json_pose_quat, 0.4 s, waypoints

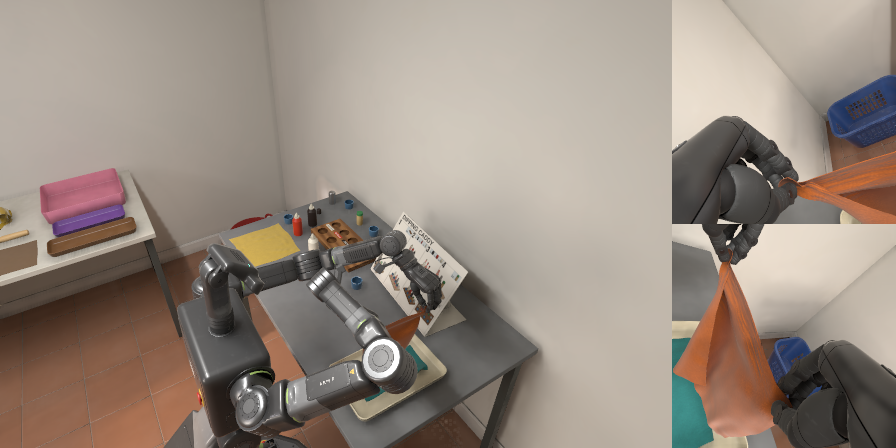R 373 -125 299, 3 -2 -100, 71 -71 4, 0, tips 17 48 120, 21 60 126, 4 54 124, -13 52 121, -27 54 109. L 595 -125 299, 7 -22 -97, -30 92 -24, 0, tips 14 -43 123, 21 -55 126, 4 -54 125, -13 -50 122, -28 -52 109. Base. Camera -76 -811 1281, 38 72 -58, 87 -49 -2
{"right": {"position": [0.373, -0.125, 0.299], "rotation": [0.017, 0.924, 0.383, 0.008], "gripper": 0.000, "thumb": [0.017, 0.048, 0.120], "index": [0.021, 0.060, 0.126], "middle": [0.004, 0.054, 0.124], "ring": [-0.013, 0.052, 0.121], "little": [-0.027, 0.054, 0.109]}, "left": {"position": [0.595, -0.125, 0.299], "rotation": [0.019, -0.156, 0.980, -0.118], "gripper": 0.000, "thumb": [0.014, -0.043, 0.123], "index": [0.021, -0.055, 0.126], "middle": [0.004, -0.054, 0.125], "ring": [-0.013, -0.050, 0.122], "little": [-0.028, -0.052, 0.109]}, "base": [0.000, 0.000, 0.000]}

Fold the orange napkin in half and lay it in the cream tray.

{"right": {"position": [0.381, -0.128, 0.309], "rotation": [0.021, 0.900, 0.435, 0.016], "thumb": [0.016, 0.052, 0.119], "index": [0.020, 0.048, 0.122], "middle": [0.004, 0.053, 0.123]}, "left": {"position": [0.596, -0.114, 0.301], "rotation": [0.022, -0.160, 0.980, -0.118], "thumb": [0.016, -0.056, 0.118], "index": [0.020, -0.045, 0.122], "middle": [0.004, -0.050, 0.123], "little": [-0.027, -0.052, 0.109]}}
